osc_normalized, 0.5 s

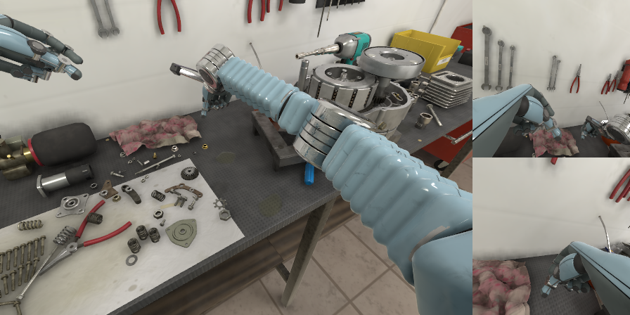R 785 -152 969, 2 34 -94, 88 -46 -14, 15, tips 17 61 127, 16 116 127, 7 70 81, -10 63 72, -21 61 63. L 596 104 1208, 10 -76 -64, -99 -6 -9, 16, tips 17 -60 127, 16 -116 127, 7 -69 82, -9 -63 72, -20 -61 63. Head -19 41. Camera 126 -27 1357, 71 -24 -66, -32 -95 0

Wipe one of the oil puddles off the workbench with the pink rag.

[-0.020, 0.078, -0.048, 0.323, 0.017, -0.407, 0.74, 0.000, 0.000, 0.000, 0.000, 0.000, 0.000, 0.000, 0.000, 0.000, 0.000, 0.000, 0.000, 0.000, 0.000, 0.000, 0.004, 0.001, -0.001, 0.000, 0.000, 0.000, 0.74, 0.000, 0.000, 0.000, 0.000, 0.000, 0.000, 0.000, 0.000, 0.000, 0.000, 0.000, 0.000, 0.000, 0.000, 0.000, 0.000, 0.000]
